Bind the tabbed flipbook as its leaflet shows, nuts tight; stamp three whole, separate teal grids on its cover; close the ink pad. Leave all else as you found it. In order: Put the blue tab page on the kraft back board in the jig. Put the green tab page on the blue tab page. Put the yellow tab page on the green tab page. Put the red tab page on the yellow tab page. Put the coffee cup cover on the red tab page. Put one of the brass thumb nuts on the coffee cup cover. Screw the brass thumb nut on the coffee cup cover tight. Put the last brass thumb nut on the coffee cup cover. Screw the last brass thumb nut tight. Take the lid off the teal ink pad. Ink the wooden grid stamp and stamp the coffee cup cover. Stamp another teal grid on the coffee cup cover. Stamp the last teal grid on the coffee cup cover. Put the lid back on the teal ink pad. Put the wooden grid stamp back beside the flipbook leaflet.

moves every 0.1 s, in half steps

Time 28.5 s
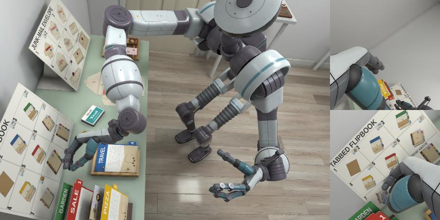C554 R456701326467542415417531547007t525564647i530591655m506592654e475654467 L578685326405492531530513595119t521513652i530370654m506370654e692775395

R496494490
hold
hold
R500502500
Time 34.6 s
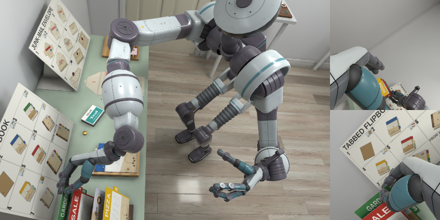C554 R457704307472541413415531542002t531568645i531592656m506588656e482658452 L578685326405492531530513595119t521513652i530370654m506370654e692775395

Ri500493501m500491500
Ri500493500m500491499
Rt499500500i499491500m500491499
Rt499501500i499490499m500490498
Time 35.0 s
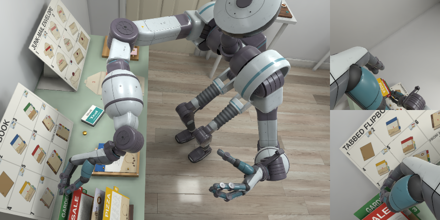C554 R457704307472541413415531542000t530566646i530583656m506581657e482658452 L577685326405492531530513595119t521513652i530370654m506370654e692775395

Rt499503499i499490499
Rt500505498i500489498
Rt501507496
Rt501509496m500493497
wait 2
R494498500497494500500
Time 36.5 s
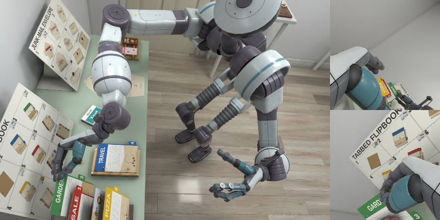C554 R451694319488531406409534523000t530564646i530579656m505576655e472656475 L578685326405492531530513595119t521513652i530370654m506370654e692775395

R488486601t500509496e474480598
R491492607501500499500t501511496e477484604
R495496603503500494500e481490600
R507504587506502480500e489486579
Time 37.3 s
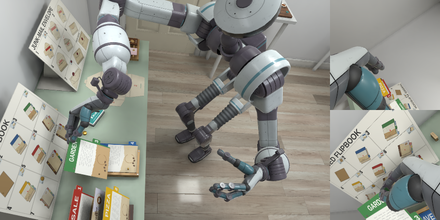C554 R454696352493541409422555531000t531566647i530581656m505576655e466650504 L578685326405492531530513595119t521513652i530370654m506370654e692775395

R537526545516508447500
R537528545517508448500
R537530545517508448500
R535528544517508448500
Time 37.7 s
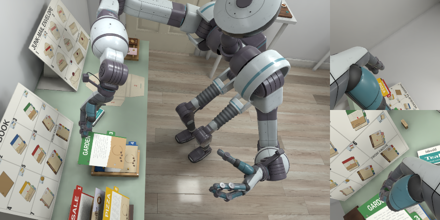C554 R462702362504551414448574542000t531566647i530581656m505576655e466651509 L578685326405492531530513595119t521513652i530370654m506370654e692775395

R535528544516506447500e497516517
R534532545516506450500e497520517
R530536541514506454500e497522514
R522546526511504468500e496532507
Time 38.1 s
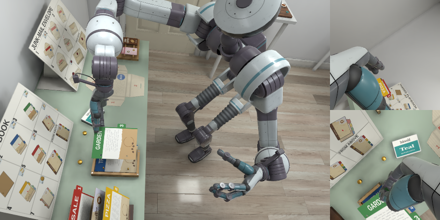C554 R469708371517556419477582552000t531566647i530581656m505576655e465655513 L578685326405492531530513595119t521513652i530370654m506370654e692775395

R512556513506502480500e496536501
R504554504505500490500e497528500
R499536501
R501522501
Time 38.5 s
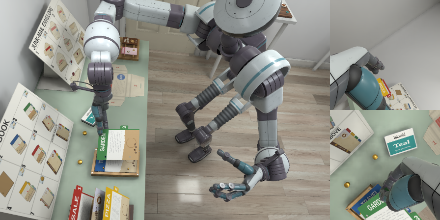C554 R471718373521557421485582555000t531566647i530581656m505576655e464660513 L577685326405492531530513595119t521513652i530370654m506370654e692774395

hold
hold
hold
R499498501500498506500
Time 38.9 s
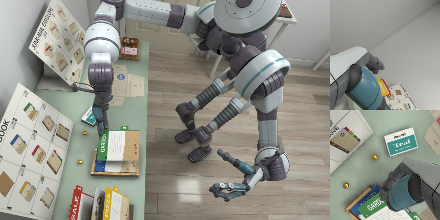C554 R471719373521557421485582555000t531566647i530581656m505576655e464661513 L578685326405492531530513595119t521513652i530370654m506370654e692775395

R499498501501498510500
R500496500499498517500
R500494500501496521500
R500494500499496520500
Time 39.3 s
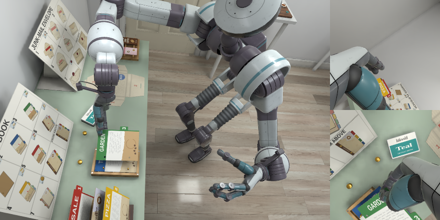C554 R470718373516559421474580554000t531566647i530581656m505576655e465658513 L578685326405492531530513595119t521513652i530370654m506370654e692775395

R500496500500498514500
R500500500500500508500
hold
hold
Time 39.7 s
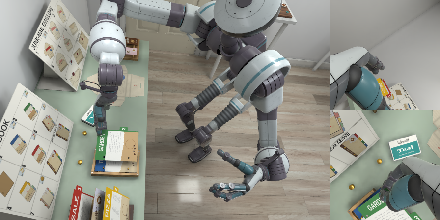C554 R470718373514560421469578554000t531566647i530581656m505576655e465657513 L578685326405492531530513595119t521513652i530370654m506370654e692775395

hold
R500502489
R501506475
R503512459
R503514456
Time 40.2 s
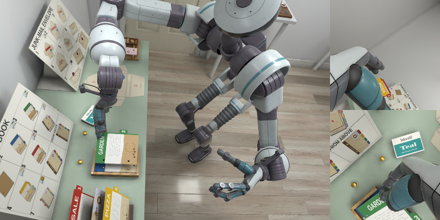C554 R471719369514560421469578554000t531566647i530581656m505576655e465658508 L578685326405492531530513595119t521513652i530370654m506370654e692775395

R502518468
R501518483
R499520496
R500518500e500500497
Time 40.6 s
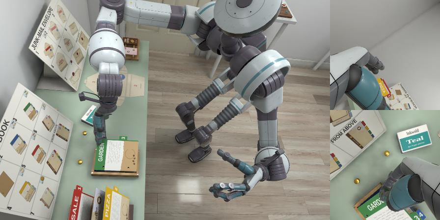C554 R471723364514560421469578554000t531566647i530581656m505576655e465660504 L578685326405492531530513595119t521513652i530370654m506370654e692775395

R500516500
R500510500
hold
hold
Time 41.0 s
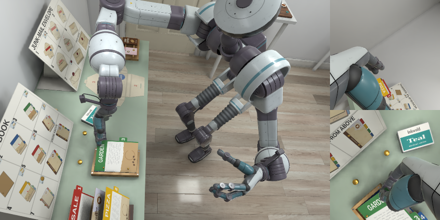C554 R471726364514560421469578554000t531566647i530581656m505576655e465660504 L578685326405492531530513595119t521513652i530370654m506370654e692775395

R500502500
hold
hold
R500498500
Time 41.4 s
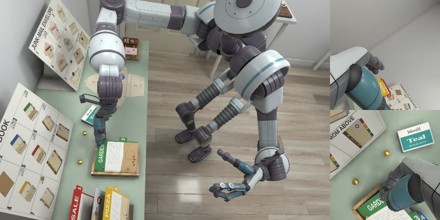C554 R471726364514560421469578554000t531566647i530581656m505576655e465660503 L578685326405492531530513595119t521513652i530370654m506370654e692775395

hold
hold
R500498500
hold
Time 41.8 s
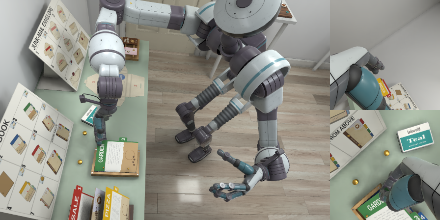C554 R471726364514560421469578554000t531566647i530581656m505576655e465660504 L578685326405492531530513595119t521513652i530370654m506370654e692775395

hold
hold
Rt499502497i500508500m500508500
Rt498502497m500507499
Rt497501497i499509500m501507499
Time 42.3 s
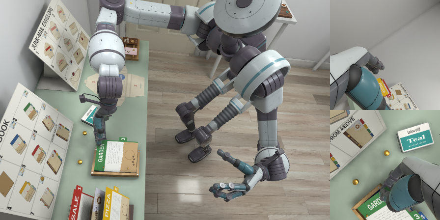C554 R471725364514560421469578554000t530568645i530587656m505581655e465660504 L578685326405492531530513595119t521513652i530370654m506370654e692775395

Ri499511500m500508500
Rt500500501i500512501m500505501
Rt502500501i501507500m499502501
Rt502500501i501502500
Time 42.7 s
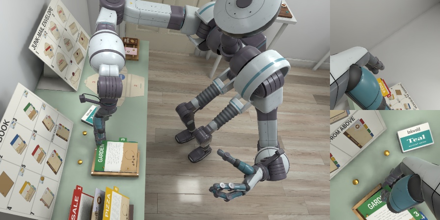C554 R471725364514560421469578554006t529568645i530599657m505588655e465660504 L578685326405492531530513595119t521513652i530370654m506370654e692775395

Ri501499500m500499500
Ri500499500m500499500
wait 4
R500502500
hold
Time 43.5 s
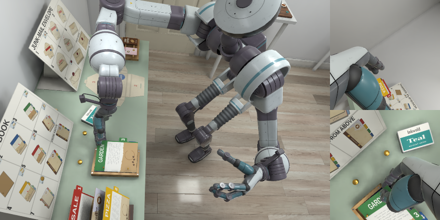C554 R471726364514560421469578554005t530568645i530598657m505587655e465660504 L578685326405492531530513595119t521513652i530370654m506370654e692775395

hold
hold
R500500511
R498500521
R497500535
